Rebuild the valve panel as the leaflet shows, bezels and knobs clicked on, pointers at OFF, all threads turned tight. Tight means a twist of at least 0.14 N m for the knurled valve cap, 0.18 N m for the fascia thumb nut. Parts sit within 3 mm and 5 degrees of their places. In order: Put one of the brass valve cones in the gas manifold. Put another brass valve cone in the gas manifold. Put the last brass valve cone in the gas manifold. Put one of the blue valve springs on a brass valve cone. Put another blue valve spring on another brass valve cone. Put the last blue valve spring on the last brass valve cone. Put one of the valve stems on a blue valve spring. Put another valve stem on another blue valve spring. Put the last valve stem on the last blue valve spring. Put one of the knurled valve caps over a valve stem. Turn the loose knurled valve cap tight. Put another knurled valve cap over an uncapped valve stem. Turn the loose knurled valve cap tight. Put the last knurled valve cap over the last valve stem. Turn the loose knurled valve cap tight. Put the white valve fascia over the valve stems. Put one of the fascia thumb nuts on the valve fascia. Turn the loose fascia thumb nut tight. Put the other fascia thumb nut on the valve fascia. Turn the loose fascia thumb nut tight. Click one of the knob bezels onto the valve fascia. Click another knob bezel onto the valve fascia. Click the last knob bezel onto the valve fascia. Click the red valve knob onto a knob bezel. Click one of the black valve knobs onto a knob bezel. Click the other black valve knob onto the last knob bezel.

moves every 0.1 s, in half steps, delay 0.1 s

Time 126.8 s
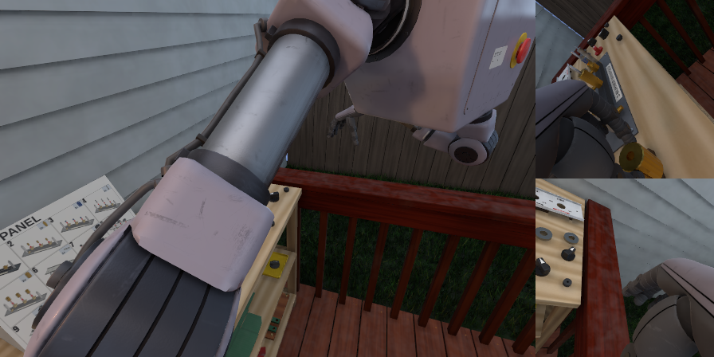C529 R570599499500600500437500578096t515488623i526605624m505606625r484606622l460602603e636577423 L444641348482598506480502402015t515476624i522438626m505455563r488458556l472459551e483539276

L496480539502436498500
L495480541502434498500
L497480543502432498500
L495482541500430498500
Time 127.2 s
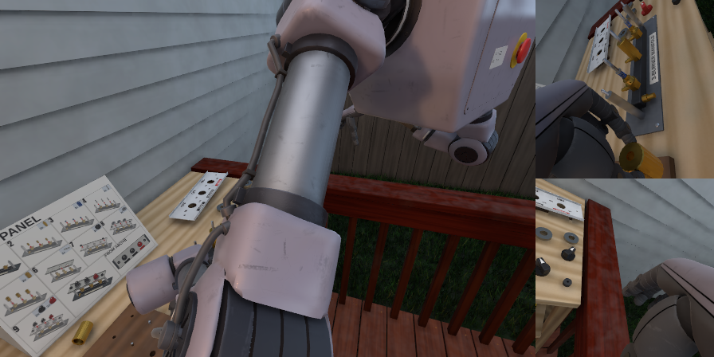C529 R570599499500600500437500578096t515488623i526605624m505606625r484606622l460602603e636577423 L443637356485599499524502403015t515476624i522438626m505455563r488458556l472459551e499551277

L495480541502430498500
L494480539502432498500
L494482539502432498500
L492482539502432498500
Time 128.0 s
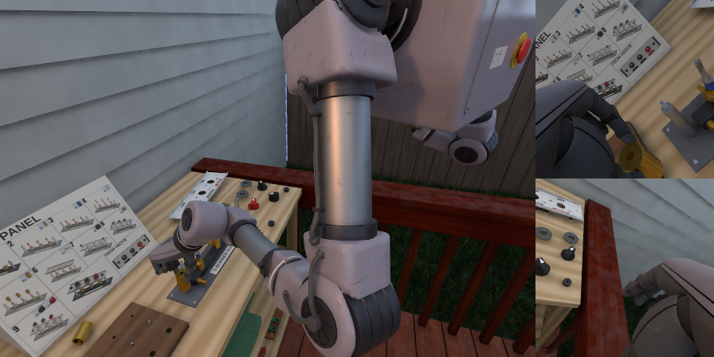C529 R570599499500600500437500578096t515488623i526605624m505606625r484606622l460602603e636577423 L441630371496600492593501464015t515476624i522438626m505455563r488458556l472459551e522576307

L494482537504432500500
L496482537502432498500
L494480539502432500500
L494482539504432500500
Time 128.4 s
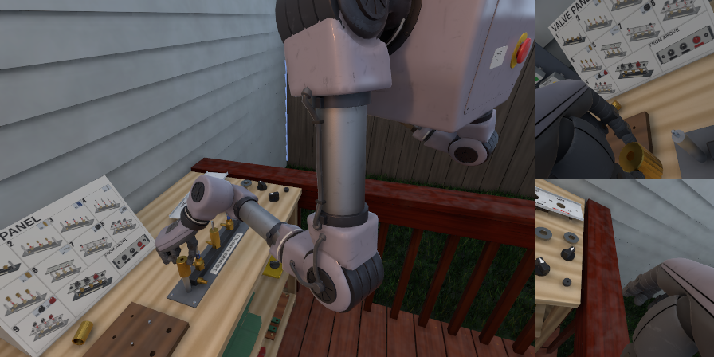C529 R570599499500600500437500578096t515488623i526605624m505606625r484606622l460602603e636577423 L440626379500600494599501511015t515476624i522438626m505455563r488458556l472459551e525582328

L496482537504432500500
L494482537504432502500
L494482537502434502500
L496482537502434502500
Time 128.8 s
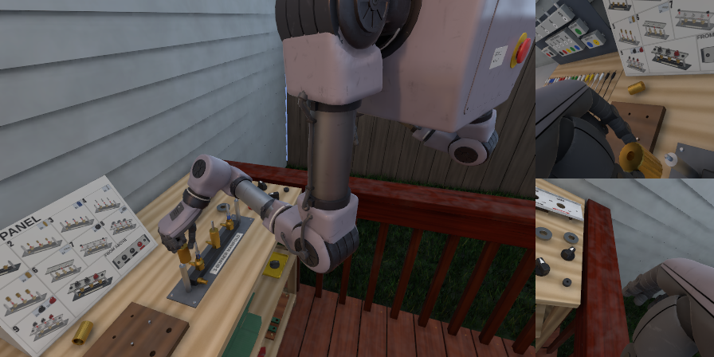C529 R570599499500600500437500578096t515488623i526605624m505606625r484606622l460602603e636577423 L440623386501600498583500556015t515476624i522438626m505455563r488458556l472459551e521583347

L496480535502434502500
L496482535502436502500
L497486525502456502500
hold
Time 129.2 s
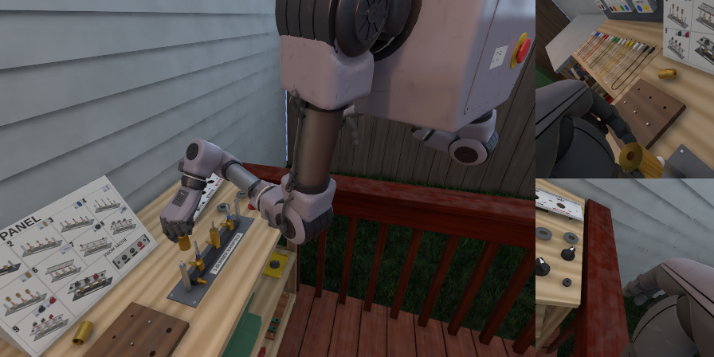C529 R570599499500600500437500578096t515488623i526605624m505606625r484606622l460602603e636577423 L439619393500600500555500584015t515476624i522438626m505455563r488458556l472459551e515582359

hold
hold
L498500500500500500500 B500499500
B504494500
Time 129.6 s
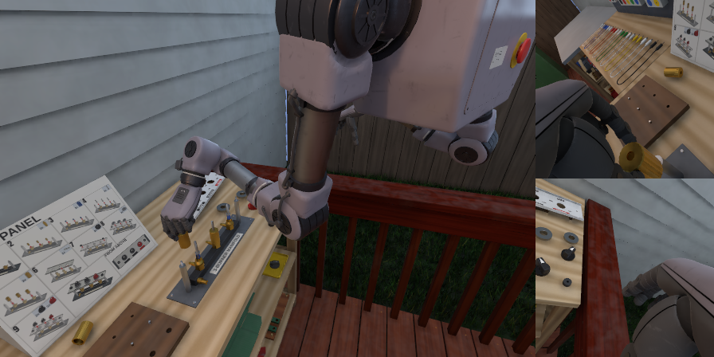C529 R570599499500600500437500578096t515488623i526605624m505606625r484606622l460602603e637577423 L439619393500600500552500585015t515476624i522438626m505455563r488458556l472459551e513581361

B510484499
B515476498
B514477498
B508487500
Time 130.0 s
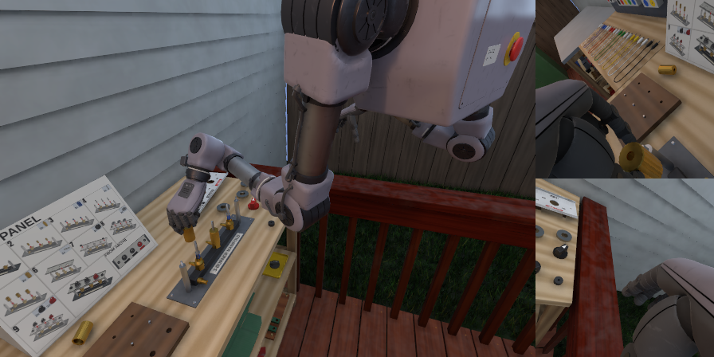C529 R574599508500600500437500578096t515488623i526605624m505606625r484606622l460602603e640577431 L442619403500600500552500585015t515476624i522438626m505455563r488458556l472459551e516581370

hold
hold
hold
hold
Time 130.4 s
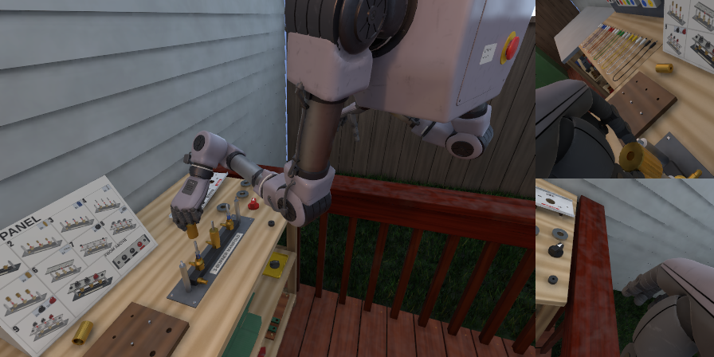C529 R574599508500600500437500578096t515488623i526605624m505606625r484606622l460602603e640577432 L442619403500600500552500585015t515476624i522438626m505455563r488458556l472459551e516581371

hold
hold
L500514502498500502500
L502528504496500504500
L502546504496500504500
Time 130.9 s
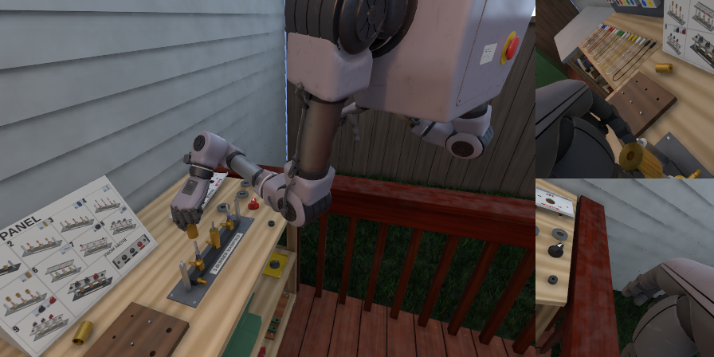C529 R573599508500600500437500578096t515488623i526605624m505606625r484606622l460602603e640577432 L442621403499600499552501585015t515476624i522438626m505455563r488458556l472459551e517581371

L502552504498500504500
L500554502
L500548500
L500540500
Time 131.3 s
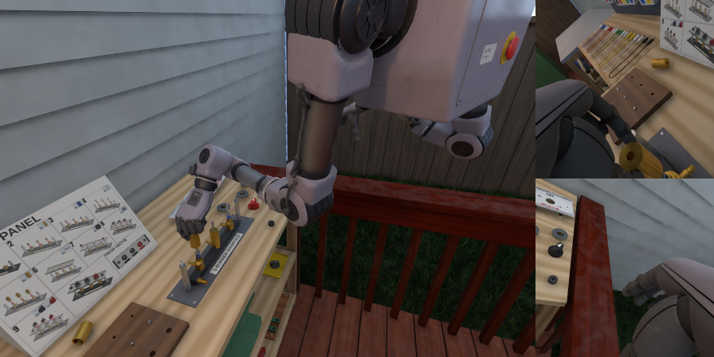C529 R574599508500600500437500578096t515488623i526605624m505606625r484606622l460602603e640577432 L442632403497600498552503585015t515476624i522438626m505455563r488458556l472459551e517581371

L500532500
L500534500
L498534500
L500524500
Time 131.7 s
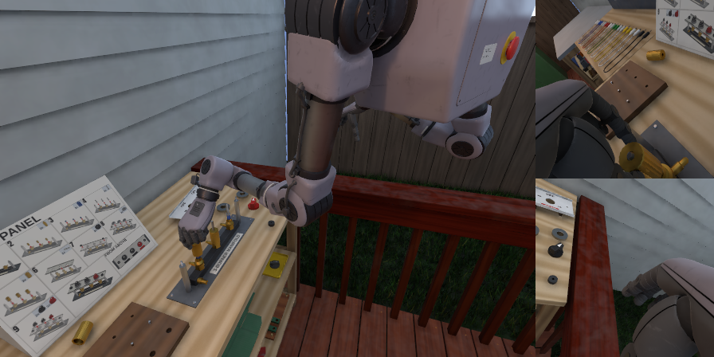C529 R574599508500600500437500578096t515488623i526605624m505606625r484606622l460602603e640577432 L442638403497600498552503585015t515476624i522438626m505455563r488458556l472459551e517581371

hold
hold
hold
L500500500
